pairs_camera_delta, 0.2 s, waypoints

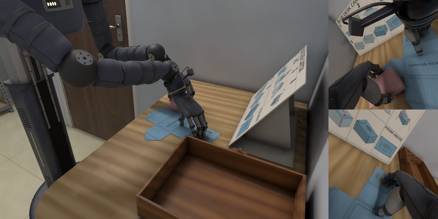R 101 67 800, 0 86 51, 72 35 -60, 76, tips 15 1 124, 21 92 126, 4 92 125, -12 93 122, -27 94 107. L 68 -42 947, 1 86 51, -98 -9 17, 54, tips 16 -10 124, 21 -79 125, 4 -79 125, -13 -77 122, -28 -77 110. Base. Camera 478, 0 -86 -51

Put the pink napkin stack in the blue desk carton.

R: position x=-1 y=+4 z=+1 rotation rx=-0.5 ry=+0.2 rz=-0.1 grip=-4 thumb thumb_x=+2 thumb_y=+4 thumb_z=+0 index index_x=+0 index_y=+0 index_z=+0 middle middle_x=+0 middle_y=+0 middle_z=+0 ring ring_x=+0 ring_y=+0 ring_z=+0 little little_x=+0 little_y=+0 little_z=+0 | L: position x=+1 y=+0 z=+0 grip=-16 thumb thumb_x=-1 thumb_y=-9 thumb_z=+0 index index_x=+0 index_y=+5 index_z=+0 middle middle_x=+0 middle_y=+3 middle_z=+0 ring ring_x=+0 ring_y=+3 ring_z=+0 little little_x=+0 little_y=+2 little_z=+0 | base forward=+0 left=+0 turn_left=+0.0
